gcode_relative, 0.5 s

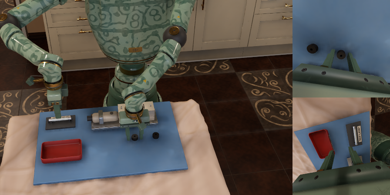R 460 -333 918, 0 -1 -100, -100 2 0, 46. L 520 -53 797, -1 0 -100, -1 -100 0, 40. Base. Camera 1635 -178 1949, -75 11 -65, 15 99 0

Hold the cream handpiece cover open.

T2 G91 G1 X-0.2 Y-0.2 Z27.5 A-0.2 B0.0 C-8.3 S39.7
